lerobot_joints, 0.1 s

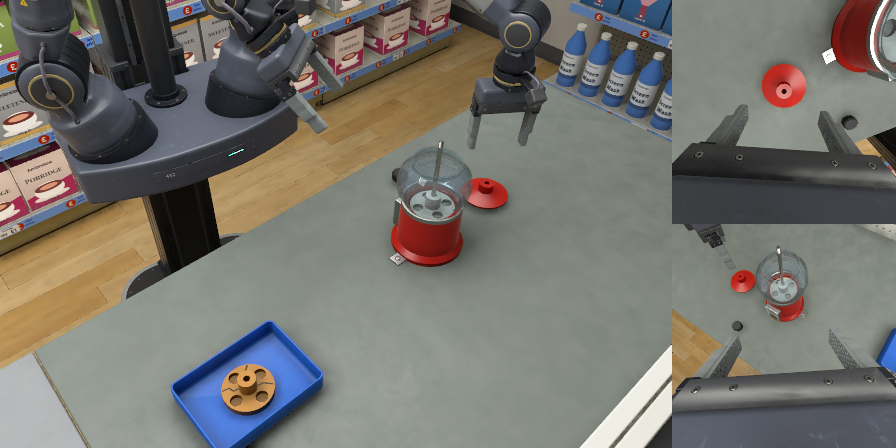R joints -69 29 -23 110 -9 19 8, 396 142 1074, 45 46 -77, 71 -70 0, 110. L joints 10 36 -24 77 -4 60 -54, 494 455 941, 0 0 -100, -44 -90 1, 87. Torso joints 527. Base. Camera 1087 -282 1590, -61 39 -70, 54 84 0
{"right_j1.pos": -68.8, "right_j2.pos": 28.6, "right_j3.pos": -23.3, "right_j4.pos": 109.6, "right_j5.pos": -9.0, "right_j6.pos": 18.7, "right_j7.pos": 8.0, "right_grip.pos": 100, "left_j1.pos": 10.5, "left_j2.pos": 35.8, "left_j3.pos": -24.4, "left_j4.pos": 77.0, "left_j5.pos": -3.8, "left_j6.pos": 59.8, "left_j7.pos": -54.0, "left_grip.pos": 79, "t1.pos": 527.4, "forward.pos": 0.0, "left.pos": 0.0, "turn_left.pos": 0.0}

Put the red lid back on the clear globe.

{"right_j1.pos": -68.9, "right_j2.pos": 28.6, "right_j3.pos": -23.3, "right_j4.pos": 109.6, "right_j5.pos": -9.0, "right_j6.pos": 18.8, "right_j7.pos": 8.0, "right_grip.pos": 100, "left_j1.pos": 13.0, "left_j2.pos": 40.6, "left_j3.pos": -23.4, "left_j4.pos": 79.3, "left_j5.pos": -3.0, "left_j6.pos": 52.0, "left_j7.pos": -54.4, "left_grip.pos": 76, "t1.pos": 527.4, "forward.pos": 0.0, "left.pos": -0.2, "turn_left.pos": 0.0}
